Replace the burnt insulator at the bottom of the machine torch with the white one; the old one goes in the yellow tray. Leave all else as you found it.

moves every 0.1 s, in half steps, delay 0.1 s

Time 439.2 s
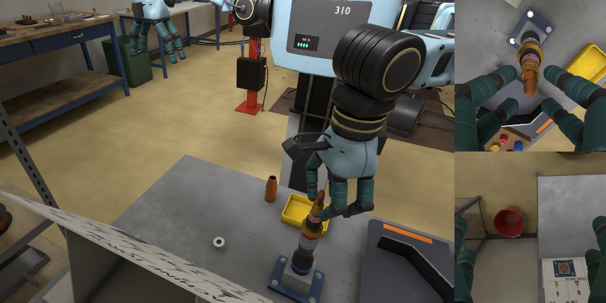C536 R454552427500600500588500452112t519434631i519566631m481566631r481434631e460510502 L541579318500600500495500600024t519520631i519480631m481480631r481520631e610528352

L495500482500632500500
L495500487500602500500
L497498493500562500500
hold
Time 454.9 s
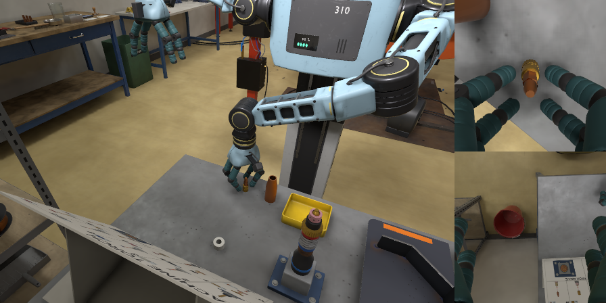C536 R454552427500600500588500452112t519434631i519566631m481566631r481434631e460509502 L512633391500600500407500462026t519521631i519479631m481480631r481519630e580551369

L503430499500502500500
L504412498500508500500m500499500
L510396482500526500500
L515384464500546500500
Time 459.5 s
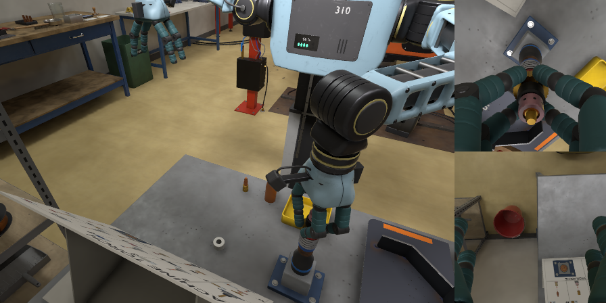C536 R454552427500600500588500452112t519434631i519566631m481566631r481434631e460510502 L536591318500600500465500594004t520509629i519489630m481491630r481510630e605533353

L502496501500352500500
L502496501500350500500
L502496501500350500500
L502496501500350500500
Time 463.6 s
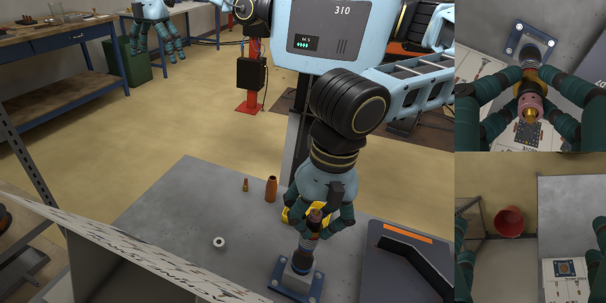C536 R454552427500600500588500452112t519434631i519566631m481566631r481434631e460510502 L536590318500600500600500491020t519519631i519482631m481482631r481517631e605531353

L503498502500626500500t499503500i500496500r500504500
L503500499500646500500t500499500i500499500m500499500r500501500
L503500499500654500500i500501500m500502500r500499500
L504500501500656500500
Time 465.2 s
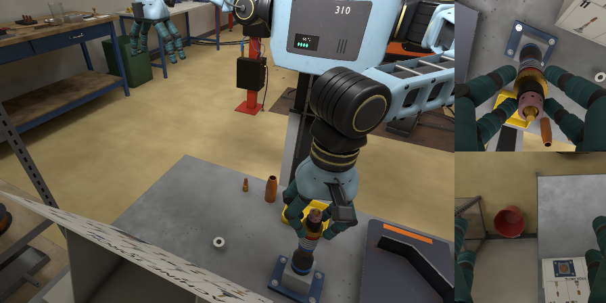C536 R454552427500600500588500452112t519434631i519566631m481566631r481434631e460510502 L536590318500600500402500521024t519520631i519480631m481480631r481520631e605533353

L504500501500658500500
L504498501500658500500
L503498502502658501500
L503498502502658501500
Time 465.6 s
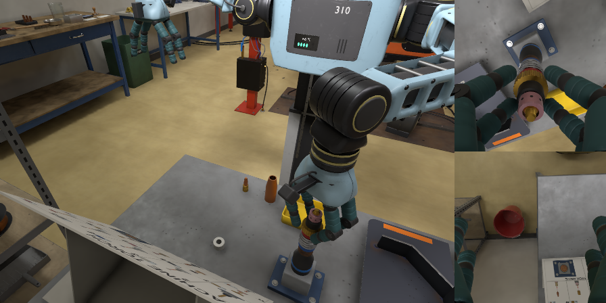C536 R454552427500600500588500452112t519434631i519566631m481566631r481434631e460510502 L536590318500600500453501588024t519520631i519480631m481480631r481520631e605533353

L503500502502658501500
L503498502500658500500
L503498502500644500500
L502498501500616500500
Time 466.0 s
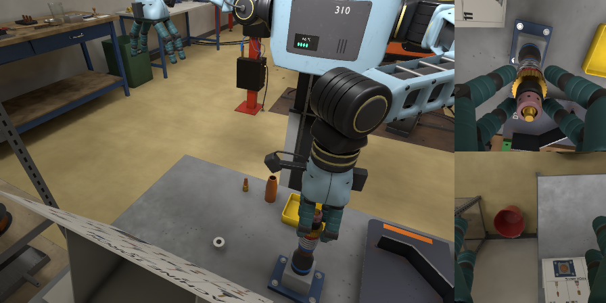C536 R454552427500600500588500452112t519434631i519566631m481566631r481434631e460510502 L536590318500600500547500588024t519520631i519480631m481480631r481520631e605533353

L503498499500580500500
L503500499500544500500
hold
hold
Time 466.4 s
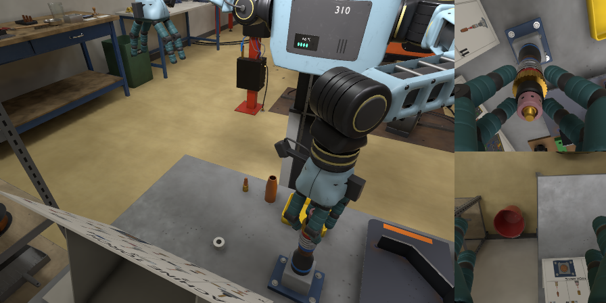C536 R454552427500600500588500452112t519434631i519566631m481566631r481434631e460510502 L536590318501600500574500567024t519520631i519480631m481480631r481520631e605533353

L503498502
hold
L503498502t500495500i500505500m500505500r500495500
hold
L503500502t500495500i500505500m500505500r500495500
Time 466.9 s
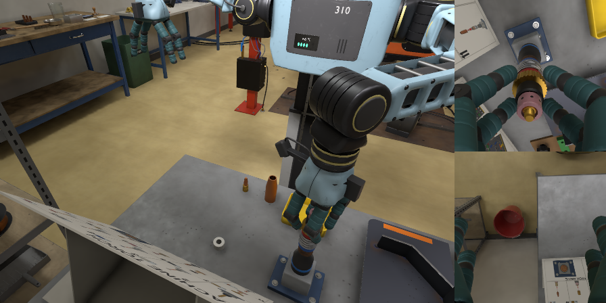C536 R454552427500600500588500452112t519434631i519566631m481566631r481434631e460510502 L536590318501600500575500566018t519517631i519483631m481483631r481517631e605533353

Lt500495500i500505500m500505500r500495500
L503500502500496500500t500495500i500505500m500505500r500495500
L503500502500490500500t500497500i500500499m500501500r500498500
L503500502500476500500t500496498i500508497m500508497r500493497
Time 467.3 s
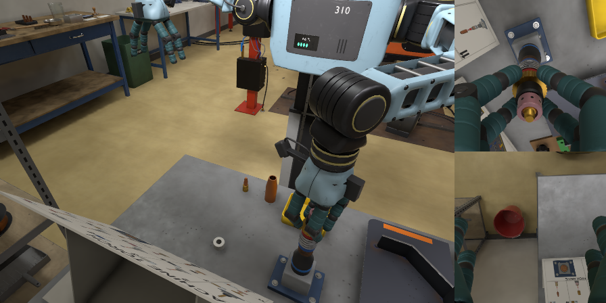C536 R454552427500600500588500452112t519434631i519566631m481566631r481434631e460510502 L536590318501600500573500568012t519513632i519485632m481485632r481514631e605533353

L503500499499436502500t500492496i500515494m500516493r500486494
Re499498497 L503500499499394502500t500488494i500521491m500522490r500481491e497494501
L504498501499362502500i500519492r500483492
L503498502500348500500i500517492m500519491
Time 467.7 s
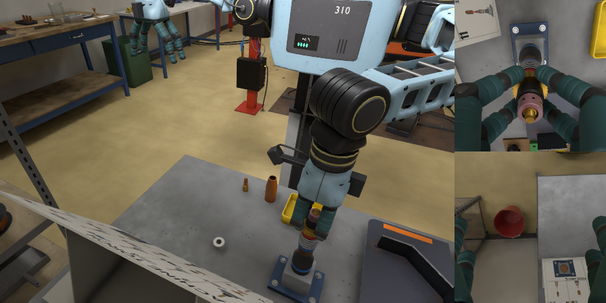C536 R454552427500600500588500452112t519434631i519566631m481566631r481434631e460510502 L536591318500600500535500594006t519511630i519488630m481487631r481513630e605533353

L503498502500342500500m500518491r500483492
L505498503500340500500
L505498503499340502500
L505498503499340502500
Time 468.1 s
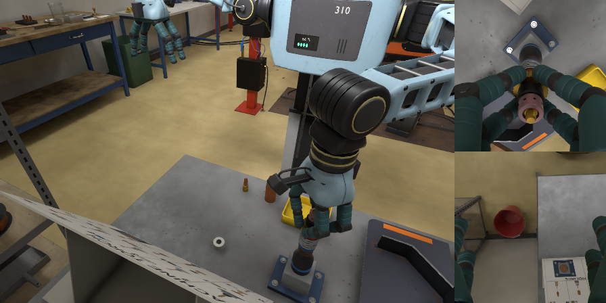C536 R454552427500600500588500452112t519434631i519566631m481566631r481434631e460510502 L536591318501600500450500587004t520510629i519489630m481488631r481513630e605532353

L503498502499340502500
L503498502500342500500
L503498502500342500500
L503498502500342500500
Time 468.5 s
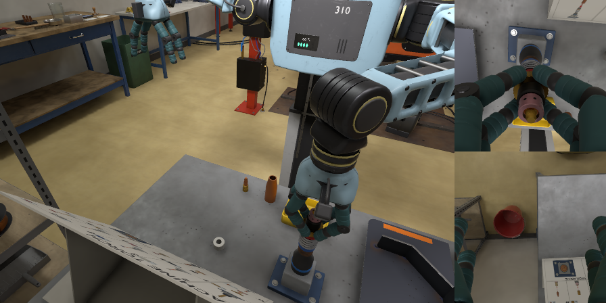C536 R454552427500600500588500452112t519434631i519566631m481566631r481434631e460510502 L536591318500600500404500527004t520510629i519489630m481488631r481513630e605532353

L503498502500340500500
L503498502500340500500
L503498502500340500500
L503498502500340500500
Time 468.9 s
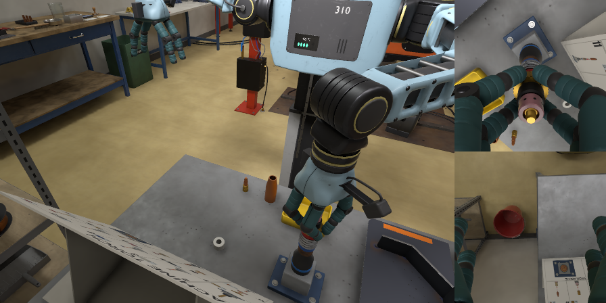C536 R454552427500600500588500452112t519434631i519566631m481566631r481434631e460510502 L536591318500600500425500434004t520509629i519489630m481488631r481513630e605532353

L503498502500340500500e496494499
L502498501500340500500
L502498501500340500500
L502498501500340500500
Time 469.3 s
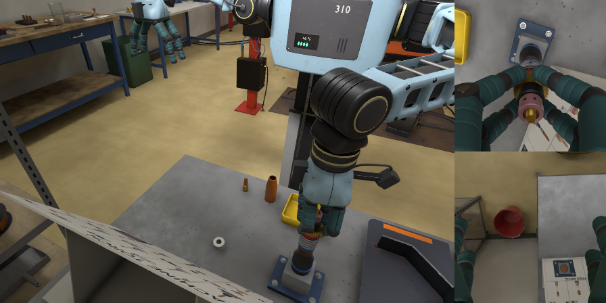C536 R454552427500600500588500452112t519434631i519566631m481566631r481434631e460510502 L536591318500600500492500400004t520509629i519489630m481488631r481513630e605532353

L504498501500342500500
L504498501501342498500
L504496501501340498500
L504496501500344500500
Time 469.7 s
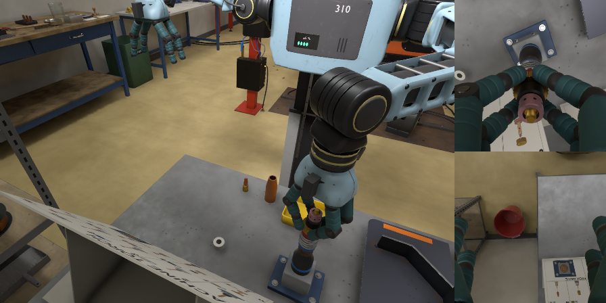C536 R454552427500600500588500452112t519434631i519566631m481566631r481434631e460510502 L536590318500600500579500439004t520509629i519489630m481488631r481513630e605531353

L504498501500368500500
L504498501500398500500
L504498501502438501500
hold
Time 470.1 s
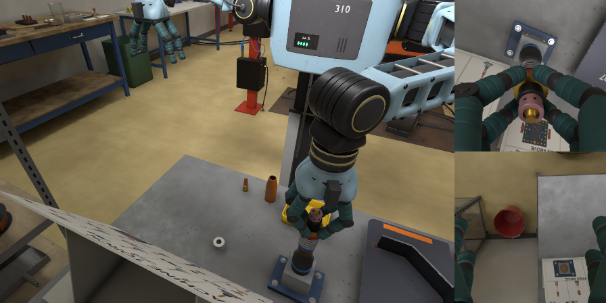C536 R454552427500600500588500452112t519434631i519566631m481566631r481434631e460510502 L536590318500600500600500494004t520509629i519489630m481488631r481513630e605531353

hold
L504498501500496500500
hold
hold
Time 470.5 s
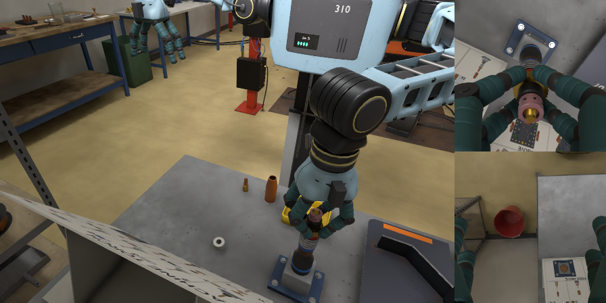C536 R454552427500600500588500452112t519434631i519566631m481566631r481434631e460510502 L536590318500600500600500503004t520509629i519489630m481488631r481513630e605531353

hold
L504498501500504500500t499493497i500514493m500516492r500485493
L504498501500508500500t499500499i500505497m500507496r500493496
L504498501500518500500t499508501i500495500m500496500r500504500
L504498501500532500500t499510502i500492501m500493501r500507501
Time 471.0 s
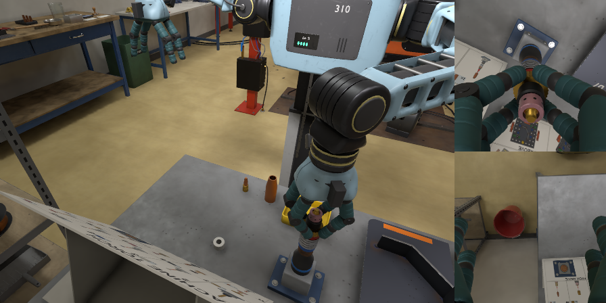C536 R454552427500600500588500452112t519434631i519566631m481566631r481434631e460510502 L536590318500600500600500500006t520510629i519488630m481487630r481513630e605531353

L504498501500570500500t499511502i500491501m500492501r500507501
L503498502500610500500i500492501r500506501
L503498502502638501500t499502500i500497500m500497500r500502500
L503498502502652501500
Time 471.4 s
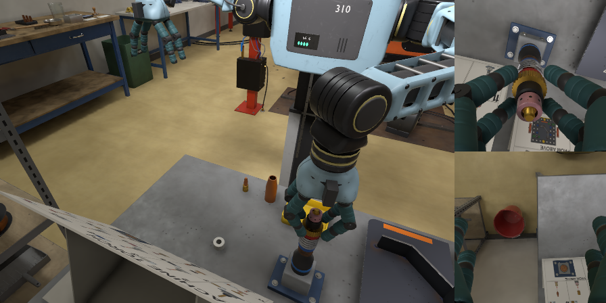C536 R454552427500600500588500452112t519434631i519566631m481566631r481434631e460510502 L536590318500600500595500470025t519521631i519480631m481480631r481520631e605531353

L503498502500656500500t500499500i500501500m500501500
L503500502499658502500t500499500
L503500502499658502500
L503500502500658500500
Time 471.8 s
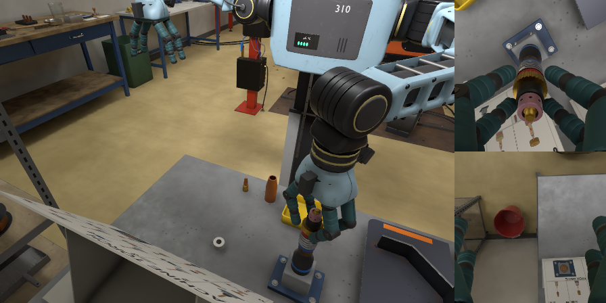C536 R454552427500600500588500452112t519434631i519566631m481566631r481434631e460510502 L536590318500600500540500408025t518521631i519479631m481480631r481520631e605532353

L503498502500658500500
L502498501500658500500
L503498499499658502500
L504498501499658502500
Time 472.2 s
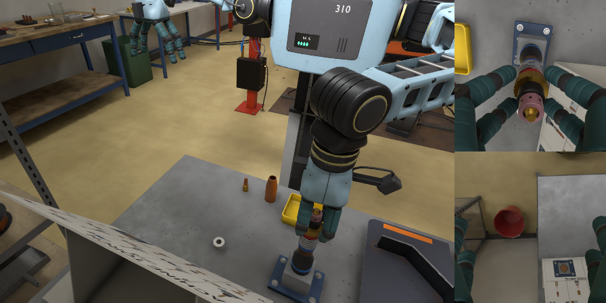C536 R454552427500600500588500452112t519434631i519566631m481566631r481434631e460510502 L536590318500600500446501416024t518520631i519480631m481480631r481520631e605532353

L504498501499658502500
L503498502500658500500
L503500502500658500500
L503500502500658500500
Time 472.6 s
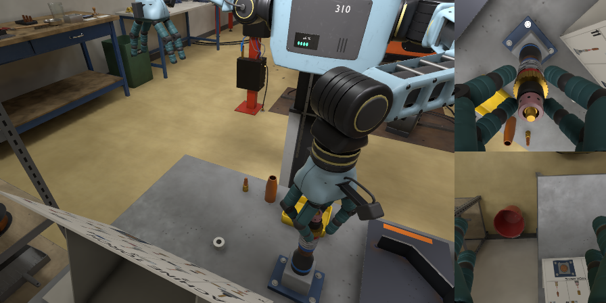C536 R454552427500600500588500452112t519434631i519566631m481566631r481434631e460510502 L536590318500600500403500477024t518520631i519480631m481480631r481520631e605532353

L503500502499658502500
L504498501499658502500
L504498501500658500500
L504498501500658500500
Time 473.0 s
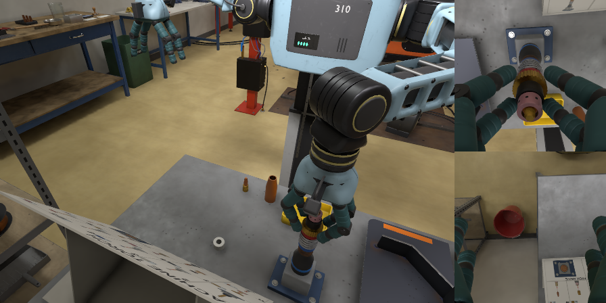C536 R454552427500600500588500452112t519434631i519566631m481566631r481434631e460510502 L536590318500600500420500560024t518520631i519480631m481480631r481520631e605533353

L502498501500658500500
L502500501500658500500
L502500501500658500500
L503500502500652500500
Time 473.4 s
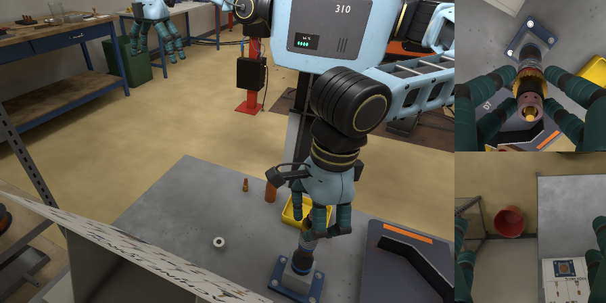C536 R454552427500600500588500452112t519434631i519566631m481566631r481434631e460510502 L536590318500600500496500600024t518520631i519480631m481480631r481520631e605533353

L503498502502630501500
L504498501502600501500
L504498501500562500500
hold
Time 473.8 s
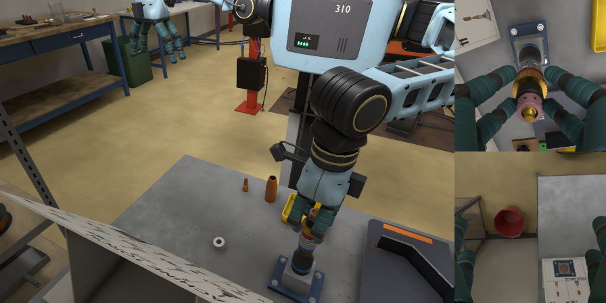C536 R454552427500600500588500452112t519434631i519566631m481566631r481434631e460510502 L536590318500600500569500572024t518520631i519480631m481480631r481520631e605533353

L503500502500512500500
hold
hold
hold
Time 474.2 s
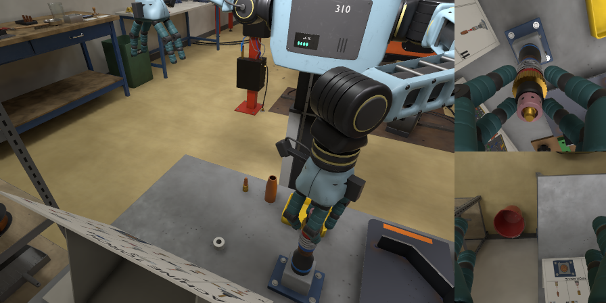C536 R454552427500600500588500452112t519434631i519566631m481566631r481434631e460510502 L536590318500600500575500566024t518520631i519480631m481480631r481520631e605533353

Lt500495500i500505500m500506500r500495500
L502500501500498500500
L502500501500496500500t500495500i500505500
L502500501500494500500t500495500i500505500m500501500r500495500
L504498501500490500500t500495500i500505500r500500501
